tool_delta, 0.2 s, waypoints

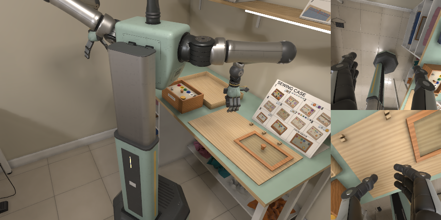R 408 769 1172, 1 100 -6, 21 -6 -98, 37, tips 0 -28 145, 23 27 146, 0 27 146, -23 26 146. L -426 547 1452, 1 100 0, 83 -1 55, 126, tips 0 76 145, 23 -74 147, 0 -74 147, -23 -74 147. Base. Camera 917, 1 56 83, 100 -2 0

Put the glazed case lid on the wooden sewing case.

R526549502498500507501t500500500i500499500m500500500r500499500 L500500500 B500500500
